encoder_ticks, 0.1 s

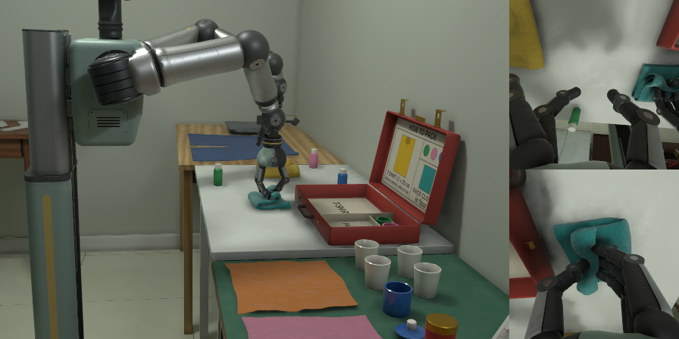R joints 106 -8 -126 79 -54 22 3, 529 69 824, 0 1 -100, -100 7 0, 12, tips 0 -16 143, 23 7 146, 0 14 147, -23 9 146. L joints 115 34 -126 92 -71 21 -128, 565 255 908, -5 3 -100, -5 -100 -3, 40, tips 0 30 145, 23 -103 129, 0 -28 147, -23 -102 129. Torso joints 681. Base. Camera 129 -1606 1312, 20 95 -24, 98 -20 3
3252,1958,614,2952,1434,2295,2087,12,0,-16,143,23,7,146,0,14,147,-23,9,146,3356,2430,612,3097,1244,2286,590,40,0,30,145,23,-103,129,0,-28,147,-23,-102,129,681,0,0,2048

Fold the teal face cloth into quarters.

3251,1956,612,2947,1435,2297,2083,42,0,-32,144,23,29,146,0,30,146,-23,29,146,3356,2430,612,3097,1244,2286,590,41,0,30,145,23,-102,129,0,-28,147,-23,-103,129,681,0,0,2048
